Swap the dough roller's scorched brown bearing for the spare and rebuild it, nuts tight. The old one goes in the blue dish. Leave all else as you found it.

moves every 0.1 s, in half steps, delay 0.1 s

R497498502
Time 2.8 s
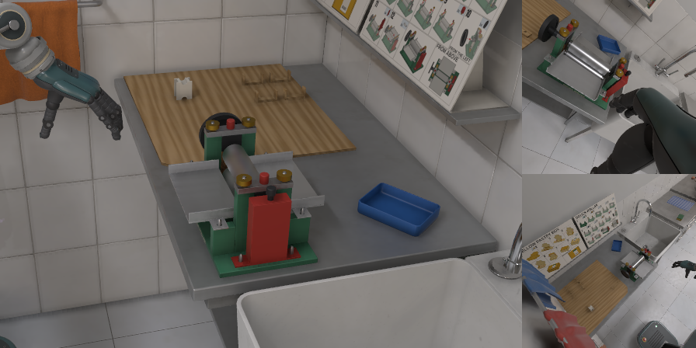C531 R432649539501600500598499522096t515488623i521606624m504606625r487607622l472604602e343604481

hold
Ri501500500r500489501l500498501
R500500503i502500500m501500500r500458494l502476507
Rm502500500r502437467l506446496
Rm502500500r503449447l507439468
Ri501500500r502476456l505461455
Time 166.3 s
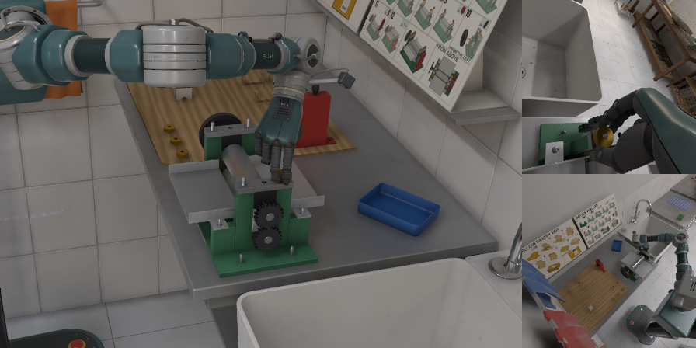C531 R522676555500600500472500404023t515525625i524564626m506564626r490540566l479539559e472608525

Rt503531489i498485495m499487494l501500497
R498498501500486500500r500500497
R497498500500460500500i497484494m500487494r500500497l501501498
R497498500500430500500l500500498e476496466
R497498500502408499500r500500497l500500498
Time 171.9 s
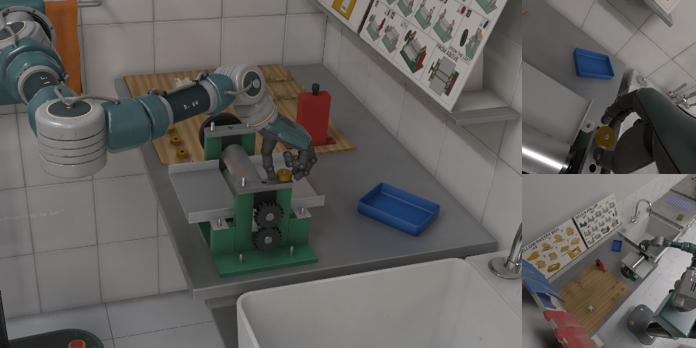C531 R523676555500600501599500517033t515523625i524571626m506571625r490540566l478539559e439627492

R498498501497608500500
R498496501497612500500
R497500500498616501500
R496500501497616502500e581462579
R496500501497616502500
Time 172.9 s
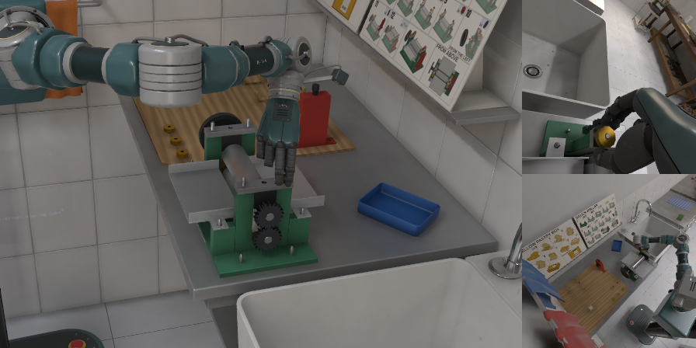C531 R523676555501600500481500402033t515523625i524571626m506571625r490540566l478539559e471613522

R496498501
hold
Rt500505500i500494500m500496500
Rm500495500
Rt500505500i500494500m500495500
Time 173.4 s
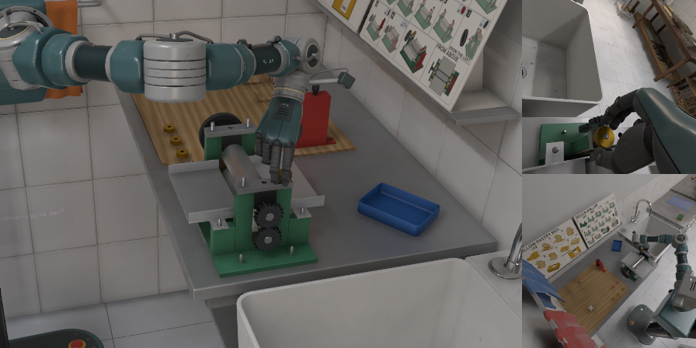C531 R522676555500600500472500404031t515524625i524570626m506570625r490540566l478539559e472613524

Rt500499500i500493500m500495500
Rt500499500i500498500m500495500
Rt500504499i500497499m500499500
Rt501517496i499493498m500496498r500500499l501500499
Rt502527492i498488496m499491496r500500497l501500497
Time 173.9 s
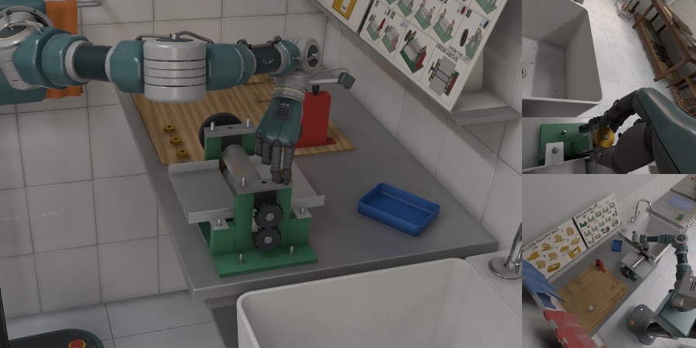C531 R522676555500600500472500404024t515524625i524564626m506564626r490540566l478539559e472613524

R497498502500490500500t503531489i497485495m499488494
R497498500500466500500t503529489r500500497
R496498498500438500500i498483494m500487494r500500497l501501498
R496498498502412499500l501501498e464498450
R497498500503396500500t502529489r500500497l500501498
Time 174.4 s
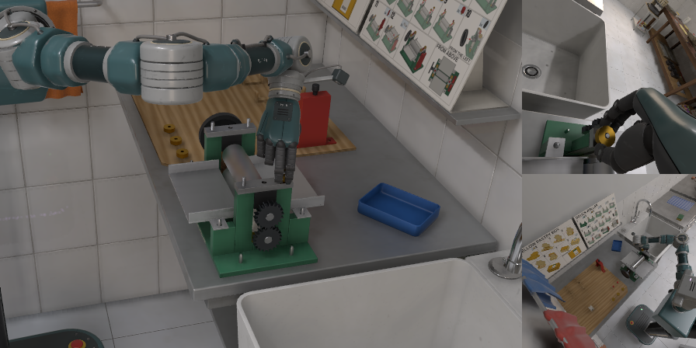C531 R523676556500600499495500400020t516528624i524563626m506564625r490540562l479539556e470613521

R497498500502388499500
R498498501500388500500i496485495r500501497l500500498e430526423
R497498502500388500500
R497498502502388499500l500501498
R496498501502386499500
